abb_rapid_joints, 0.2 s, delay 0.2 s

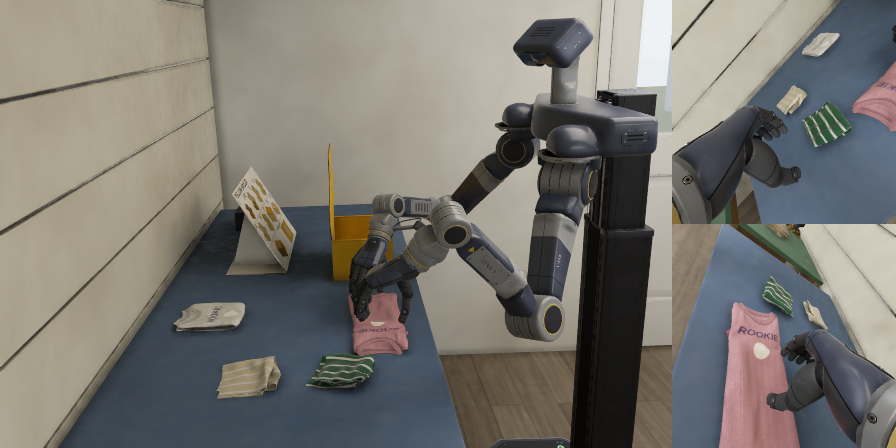R joints 27 45 -68 89 54 -65 -17, 497 16 76, 5 6 -100, 46 88 8, 63, tips 14 8 125, 21 86 126, 4 86 126, -13 87 121, -28 89 109. L joints 54 40 -20 98 45 -100 -27, 486 388 186, 9 -3 -100, -96 26 -9, 58, tips 15 -11 124, 21 -84 125, 4 -85 125, -12 -85 121, -28 -87 109. Torso joints 577. Base. Camera 534 1570 728, 3 -96 -29, -100 -2 -4
T_ROB_R: MoveAbsJ [27.0,45.5,-67.6,89.2,53.9,-65.1,-17.3], vmax, fine, tool0;
T_ROB_R: g_MoveTo 63.4;
T_ROB_R: Set_thumb [14.5,7.7,124.6];
T_ROB_R: Set_index [20.9,85.8,125.8];
T_ROB_R: Set_middle [3.7,86.4,125.6];
T_ROB_R: Set_ring [-12.8,86.8,121.5];
T_ROB_R: Set_little [-27.9,88.8,109.4];
T_ROB_L: MoveAbsJ [54.2,40.2,-20.1,98.4,44.9,-99.7,-27.2], vmax, fine, tool0;
T_ROB_L: g_MoveTo 58.3;
T_ROB_L: Set_thumb [15.2,-10.8,124.3];
T_ROB_L: Set_index [21.0,-83.6,125.4];
T_ROB_L: Set_middle [4.3,-84.5,125.1];
T_ROB_L: Set_ring [-12.3,-84.9,121.5];
T_ROB_L: Set_little [-27.7,-87.2,109.4];
Set_torso [577.4];
Set_base [0.0,0.0,0.0];

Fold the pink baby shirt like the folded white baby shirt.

T_ROB_R: MoveAbsJ [22.1,49.2,-67.9,78.6,68.1,-64.5,-37.0], vmax, fine, tool0;
T_ROB_R: g_MoveTo 63.6;
T_ROB_R: Set_thumb [14.5,7.6,124.6];
T_ROB_R: Set_index [20.9,86.0,125.8];
T_ROB_R: Set_middle [3.7,86.1,125.6];
T_ROB_R: Set_ring [-12.7,86.5,121.5];
T_ROB_R: Set_little [-27.9,88.8,109.6];
T_ROB_L: MoveAbsJ [54.1,40.3,-20.2,98.4,44.9,-99.7,-27.1], vmax, fine, tool0;
T_ROB_L: g_MoveTo 59.3;
T_ROB_L: Set_thumb [15.3,-9.6,124.3];
T_ROB_L: Set_index [21.0,-83.3,125.4];
T_ROB_L: Set_middle [4.2,-84.0,125.0];
T_ROB_L: Set_ring [-12.3,-85.5,121.5];
